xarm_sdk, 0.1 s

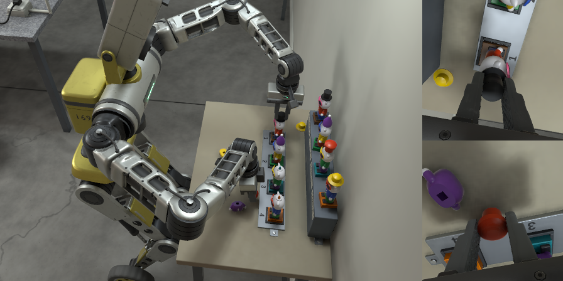R 442 -119 34, 20 1 -98, -5 100 0, 31. L 503 138 130, 0 0 -100, -100 -4 0, 22. Base. Camera 432 -844 1110, -11 64 -76, 99 17 0
right.set_servo_cartesian([442.4, -119.5, 33.8, -179.8, 11.5, -177.3])
right.set_gripper_position(236)
left.set_servo_cartesian([502.9, 138.0, 130.4, -179.9, 0.3, -87.7])
left.set_gripper_position(167)
base.move(0.0, 0.0, 0.0)

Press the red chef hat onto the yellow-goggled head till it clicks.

right.set_servo_cartesian([445.4, -117.4, 58.8, -179.8, 11.5, -177.4])
right.set_gripper_position(161)
left.set_servo_cartesian([502.8, 138.1, 130.5, -179.8, 0.3, -87.6])
left.set_gripper_position(283)
base.move(-0.1, 0.0, 0.0)
